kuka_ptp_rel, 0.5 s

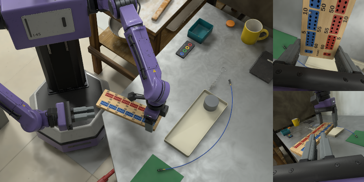R joints 117 17 43 86 80 -56 64, 559 95 182, 5 100 -3, 100 -5 -5, 13. L joints 136 6 -5 67 23 -81 66, 613 321 127, 0 0 -100, -77 63 0, 80. Torso joints 679. Camera 1282 78 1485, -51 13 -85, 24 97 1

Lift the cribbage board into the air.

R: PTP_REL {A1 -6.74, A2 -12.14, A3 5.15, A4 -13.18, A5 6.17, A6 8.26, A7 -8.43}
L: PTP_REL {A1 -6.12, A2 0.61, A3 4.36, A4 -11.97, A5 -0.55, A6 -7.14, A7 -9.63}
L: GRIP(69.5)
